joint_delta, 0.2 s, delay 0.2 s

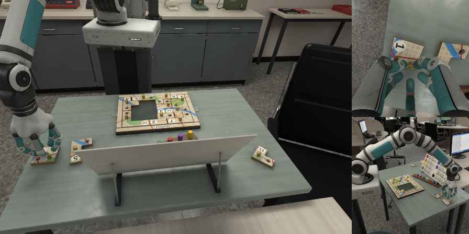R joints 6 55 79 0 46 -71, 690 -60 58, 0 0 -100, 42 91 0, 31, tips 0 -23 147, 22 -8 147, 14 19 146, -14 19 146, -22 -7 147. Torso joints 725. Base. Camera 1134 364 568, -79 -2 -62, -6 100 4

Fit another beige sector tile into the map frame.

R500507497501494498499t500502500i499500500m500500500r500500500l501500500 B500500500
